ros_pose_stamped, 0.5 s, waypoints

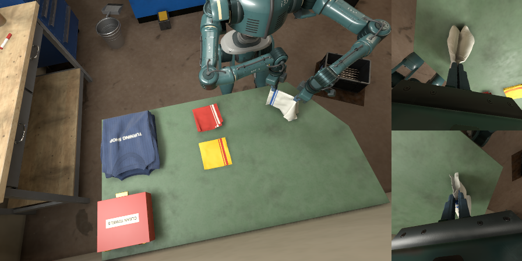R 350 26 956, 11 17 -98, -70 72 5, 9. L 432 111 956, -16 -10 -98, 70 -71 -5, 2. Base. Camera 875 -401 1843, -39 -1 -92, 17 98 -8
right_pose: {position: {x: 0.3501, y: 0.0261, z: 0.9563}, orientation: {x: -0.372, y: 0.923, z: 0.059, w: 0.082}}
right_gripper: {position: 0.0088}
left_pose: {position: {x: 0.4325, y: 0.1109, z: 0.9563}, orientation: {x: 0.920, y: 0.379, z: -0.095, w: 0.014}}
left_gripper: {position: 0.0019}
base: {forward: 0.0000, left: 0.0000, turn_left: 0.000}

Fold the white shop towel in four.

right_pose: {position: {x: 0.3761, y: -0.0178, z: 0.9048}, orientation: {x: -0.368, y: 0.923, z: 0.083, w: 0.073}}
right_gripper: {position: 0.0064}
left_pose: {position: {x: 0.4601, y: 0.0668, z: 0.9062}, orientation: {x: 0.919, y: 0.379, z: -0.107, w: -0.011}}
left_gripper: {position: 0.0000}
base: {forward: 0.0000, left: -0.0001, turn_left: 0.000}
